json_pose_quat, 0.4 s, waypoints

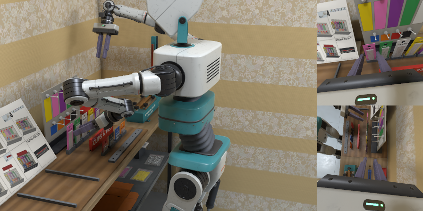R 598 -206 1166, -2 41 -91, 100 3 0, 26. L 474 187 923, 86 12 -50, 14 -99 0, 48. Base. Camera -507 1488 1623, 39 -85 -34, -91 -42 1
{"right": {"position": [0.598, -0.206, 1.166], "rotation": [0.150, -0.680, -0.703, -0.144], "gripper": 0.026}, "left": {"position": [0.474, 0.187, 0.923], "rotation": [0.034, -0.864, -0.062, -0.499], "gripper": 0.048}, "base": [0.000, 0.000, 0.000]}

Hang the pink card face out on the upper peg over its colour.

{"left": {"position": [0.506, 0.191, 0.903], "rotation": [0.032, -0.864, -0.059, -0.499]}}
